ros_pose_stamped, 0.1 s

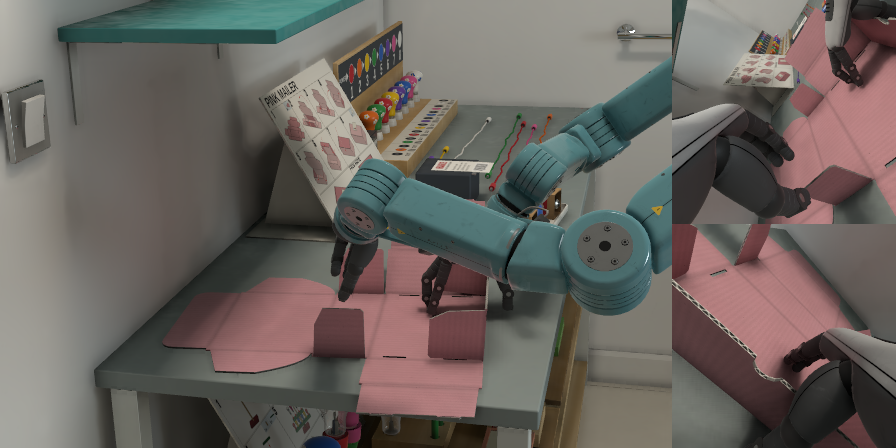R 460 -37 20, -6 -1 -100, 100 5 -6, 96, tips 16 -8 123, 21 106 124, 4 106 125. L 613 151 123, 31 -18 -93, -18 95 -25, 36, tips 15 -22 125, 21 -71 126, 4 -75 126. Base. Camera 331 1531 653, 20 -93 -30, -98 -20 -3
right_pose: {position: {x: 0.4600, y: -0.0373, z: 0.0203}, orientation: {x: -0.689, y: -0.724, z: 0.025, w: 0.016}}
right_gripper: {position: 0.0960}
right_thumb: {thumb_x: 0.0157, thumb_y: -0.0079, thumb_z: 0.1226}
right_index: {index_x: 0.0213, index_y: 0.1056, index_z: 0.1243}
right_middle: {middle_x: 0.0043, middle_y: 0.1064, middle_z: 0.1251}
left_pose: {position: {x: 0.6128, y: 0.1512, z: 0.1227}, orientation: {x: -0.111, y: 0.976, z: -0.110, w: 0.149}}
left_gripper: {position: 0.0361}
left_thumb: {thumb_x: 0.0152, thumb_y: -0.0216, thumb_z: 0.1245}
left_index: {index_x: 0.0210, index_y: -0.0707, index_z: 0.1257}
left_middle: {middle_x: 0.0043, middle_y: -0.0746, middle_z: 0.1255}
base: {forward: 0.0000, left: 0.0000, turn_left: 0.000}

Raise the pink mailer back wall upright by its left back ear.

right_pose: {position: {x: 0.4559, y: -0.0378, z: 0.0088}, orientation: {x: -0.685, y: -0.727, z: 0.043, w: 0.034}}
right_gripper: {position: 0.0955}
right_thumb: {thumb_x: 0.0153, thumb_y: -0.0077, thumb_z: 0.1226}
right_index: {index_x: 0.0216, index_y: 0.1059, index_z: 0.1246}
right_middle: {middle_x: 0.0069, middle_y: 0.1023, middle_z: 0.1271}
left_pose: {position: {x: 0.6155, y: 0.1500, z: 0.1167}, orientation: {x: -0.112, y: 0.977, z: -0.109, w: 0.148}}
left_gripper: {position: 0.0277}
left_thumb: {thumb_x: 0.0152, thumb_y: -0.0236, thumb_z: 0.1245}
left_index: {index_x: 0.0210, index_y: -0.0657, index_z: 0.1257}
left_middle: {middle_x: 0.0043, middle_y: -0.0696, middle_z: 0.1255}
base: {forward: 0.0000, left: -0.0001, turn_left: 0.000}
